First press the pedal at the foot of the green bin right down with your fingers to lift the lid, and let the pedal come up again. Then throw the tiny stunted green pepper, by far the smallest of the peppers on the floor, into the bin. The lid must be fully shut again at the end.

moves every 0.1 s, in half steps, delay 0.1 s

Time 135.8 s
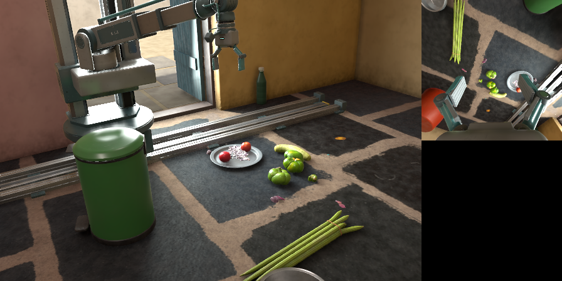C524 R511586592502599488420508559096e490535613

hold
B500499501
B500496503
B500491507
B500486510
B500481514
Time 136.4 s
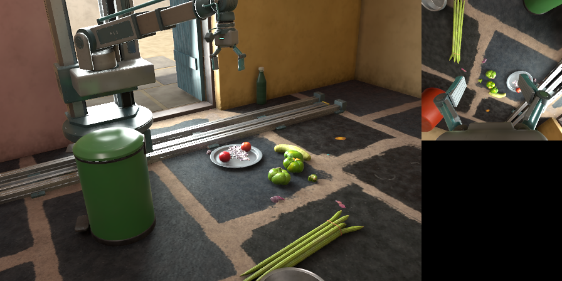C524 R510586593502599488419508558096e489535613

B500476517
B499472520
B498468523
B498463526
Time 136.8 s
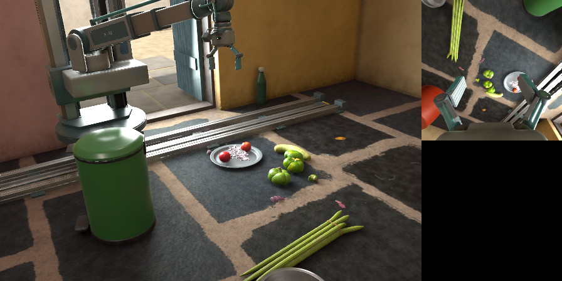C524 R507586595502599488417508554096e485535615

B497458529
B496454532
B494451535
B492447537
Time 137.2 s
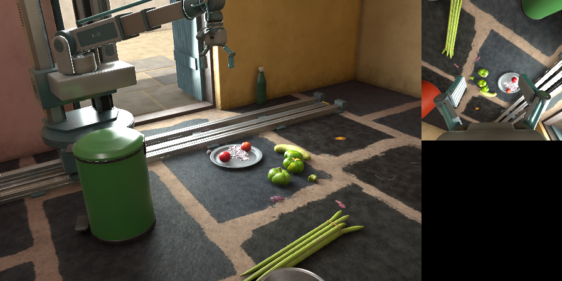C524 R501586601503599489412508547096e477535618

B491443539
B489439542
B485437544
B482434545
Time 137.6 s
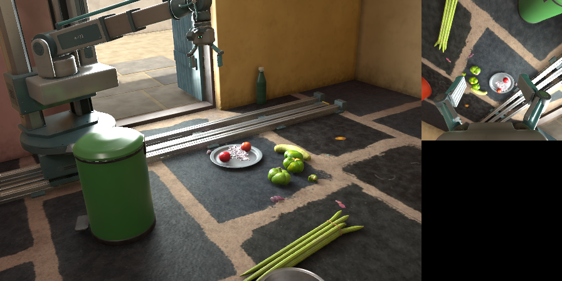C524 R490586609504599489408508537096e464535623

B480432546
B478431547
B474430549
B471429550
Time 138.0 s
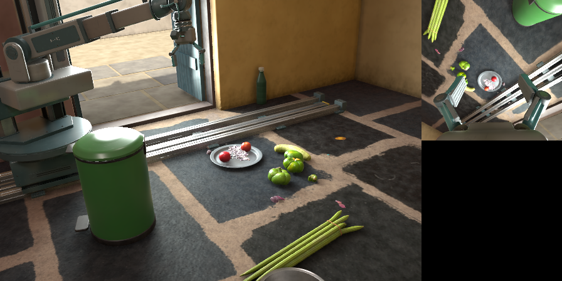C524 R472586619506599490403508524096e445535630

B468429550
B465430550
B463431550
B461433550
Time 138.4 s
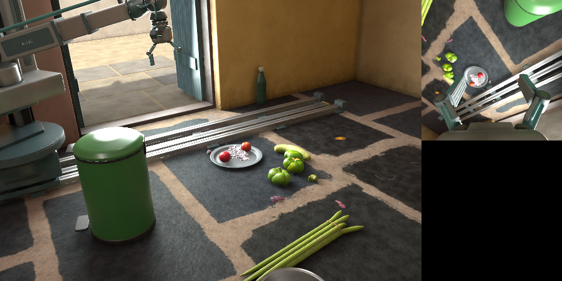C524 R446586633507599491401508508096e414535640

B458436550
B457438549
B456440548
B455444547
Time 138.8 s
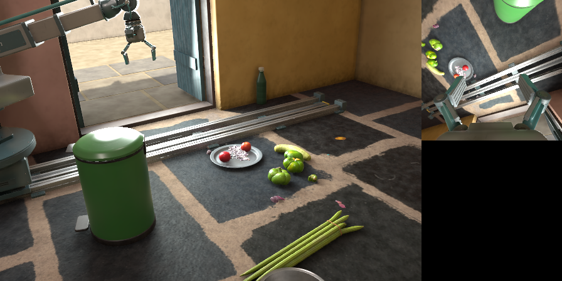C524 R423586643509599492400508496096e393535646

B455448546
B455452544
B456456542
B457459540
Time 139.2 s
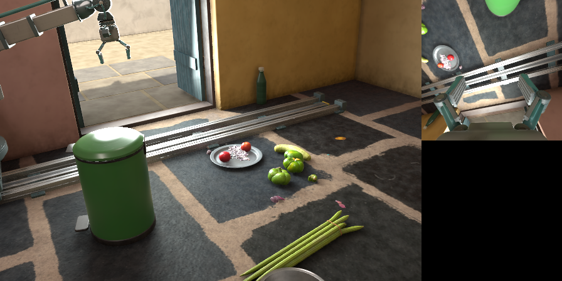C524 R395586655510599493402508482096e366535654

B459463538
B460467535
B463471533
B466474530
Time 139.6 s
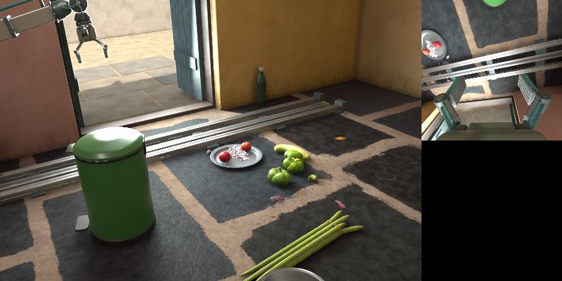C524 R370586665510599494404508472096e341535661

B469477528
B472480525
B475484522
B478487518
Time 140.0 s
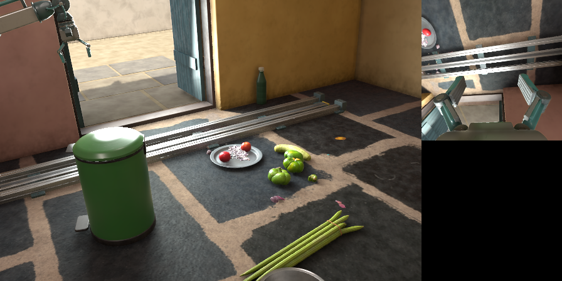C524 R349586673511599495407508463096e319535667

B483489515
B487492511
B491495508
B494497505
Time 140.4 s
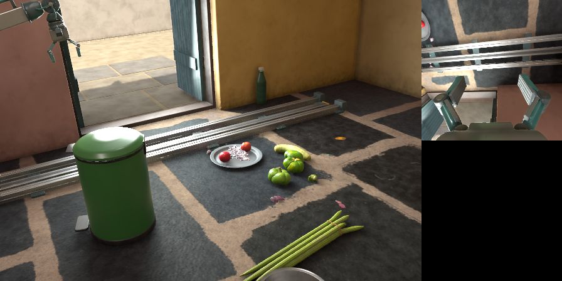C524 R340586676511599496409508460096e312535668

hold
hold
hold
hold
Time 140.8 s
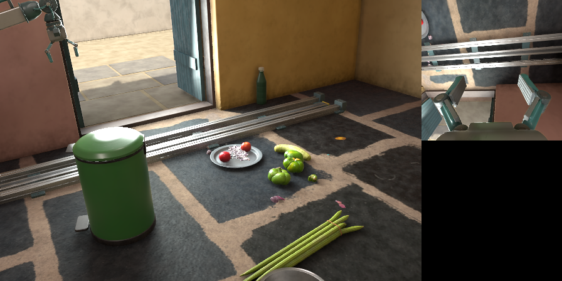C524 R338586677511599496409508459096e310535669

R503516483499500498460
R505534463498498496460
R510560434497498493460
R513580415498496490500
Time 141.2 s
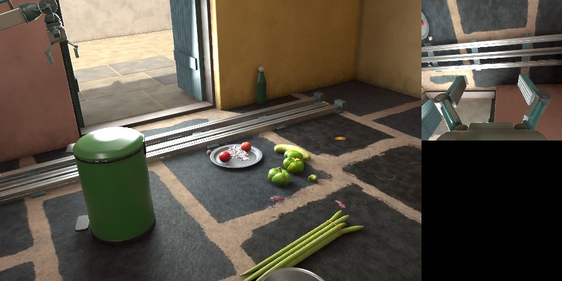C524 R338588675512599495409509459096e309537667

R515592401497496488460
R514598395496496486460
R513598393494496487460
R513598391494496487460
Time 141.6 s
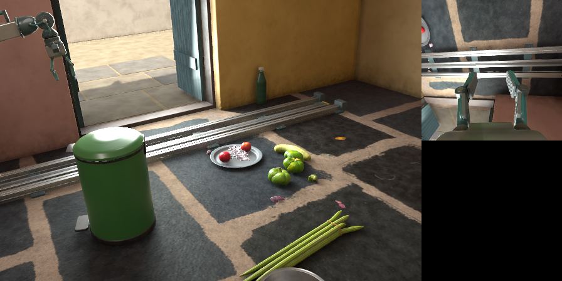C524 R341604658518598494411514456042e306553651

R513598391495496489465
R513598391494496487500
R513598391494496487500
R513598391492496488500
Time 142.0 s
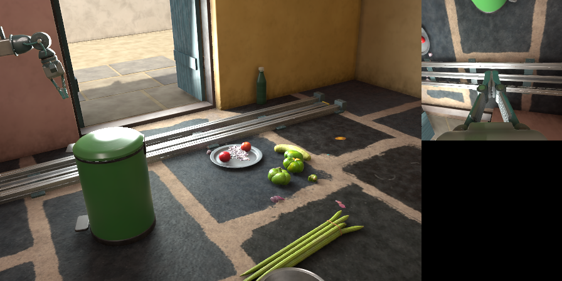C524 R342618642524597492413518454000e305564640

R512598389492496488500
R512598389493496490500
R509596388495496489500
R510596390495496489500
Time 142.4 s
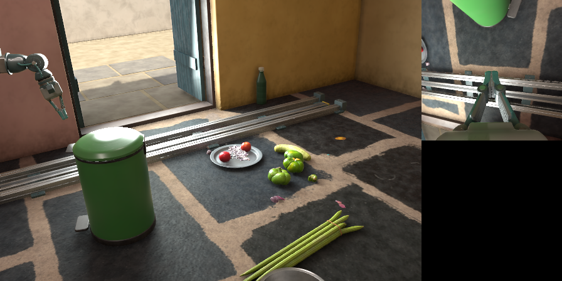C524 R344634625531595489415522451000e302579627

R510596390494496487500
R513598391492496488500
R514598390492496488500
R517598392492496488500
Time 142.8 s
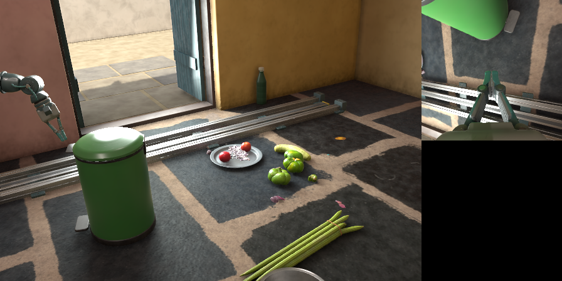C524 R346650607537592487418526449000e300593612

R521600394492498488500
R524600397493498490500
R529602399493498490500
R533604402493496490500
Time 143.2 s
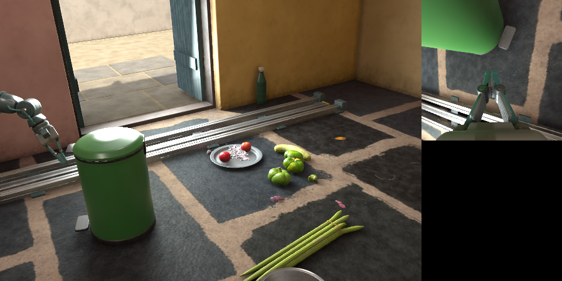C524 R349667589543589484421529446000e301608599

R537608407491494491500
R540610412491494491500
R542614422489492490500
R540614434487490490500
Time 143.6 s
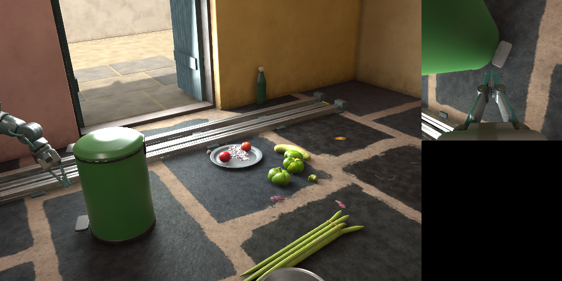C524 R354684574548586482424531443000e304625587

R536602453486488493500
R527582472488488497500
R517550488
hold
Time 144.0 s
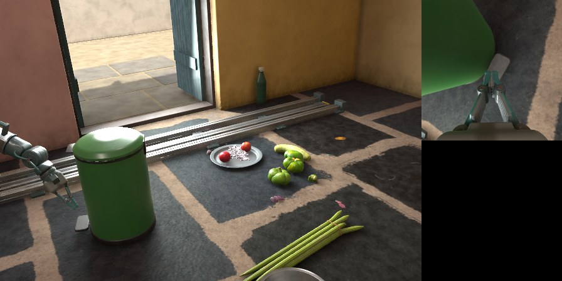C524 R360701565553582479429530436000e309642580

R502508499
R500502500500498500500
hold
hold
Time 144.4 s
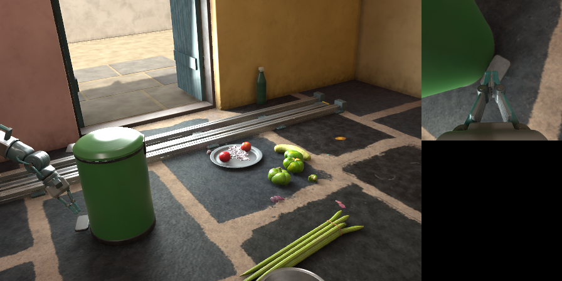C524 R361704564553582479430528434000e310645580

hold
hold
R504520500
R508538499
R508552499
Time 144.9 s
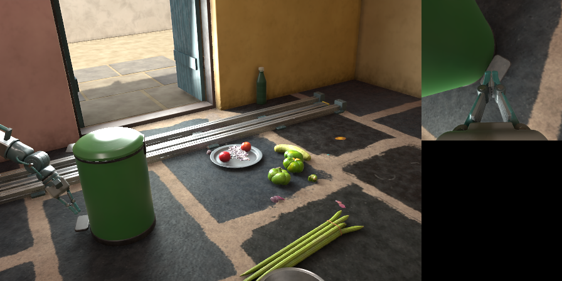C524 R362704564553582479431529434000e310646580

R506550499
R504546498
R502544499
R500542500
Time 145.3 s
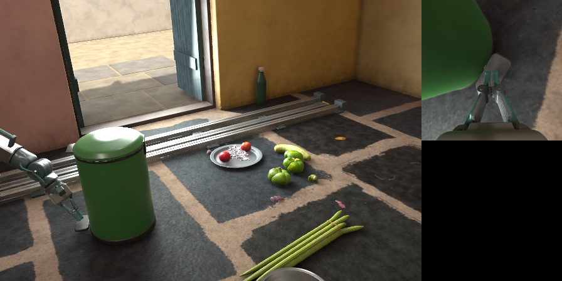C524 R363713564553582480431529434000e311653580

R500550500
R500558500
R502560499
R502550499
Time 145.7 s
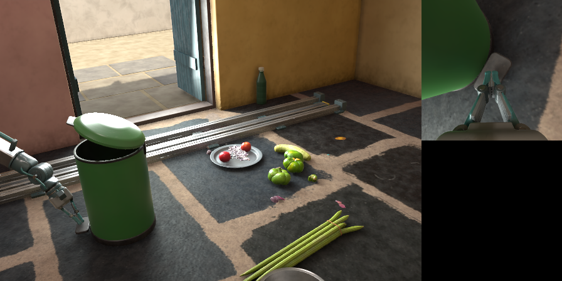C524 R363716564554581479431529434000e311657580

hold
hold
hold
hold
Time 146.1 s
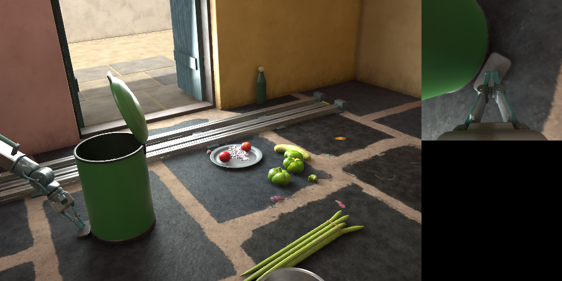C524 R363720564554581479431529434000e311661579

hold
R500498500
R499474498
R499444498497500499500
R499414498493500494500
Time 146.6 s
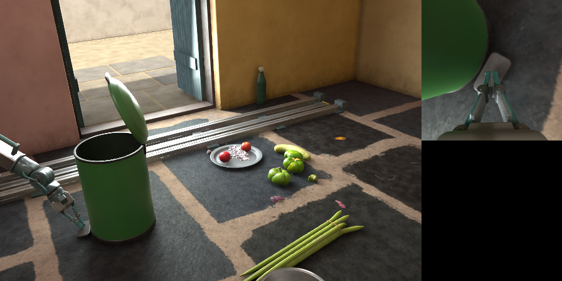C524 R363720564554582480431529434000e312660579

R491392500484496488500
R487376499475494483500
R483366501467490480500
R485364500462486480500
